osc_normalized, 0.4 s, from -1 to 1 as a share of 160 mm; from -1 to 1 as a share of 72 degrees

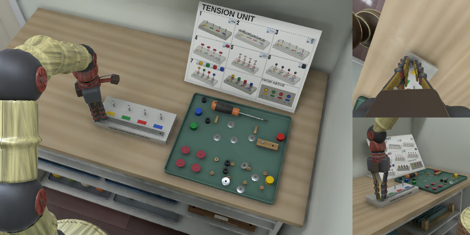R 478 295 55, 0 0 -100, 64 77 0, 15. Camera 35 -401 1153, 44 35 -83, 60 -80 -3

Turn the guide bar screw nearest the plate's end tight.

[-0.006, -0.024, -0.002, -0.001, 0.002, 0.555, 0.91]
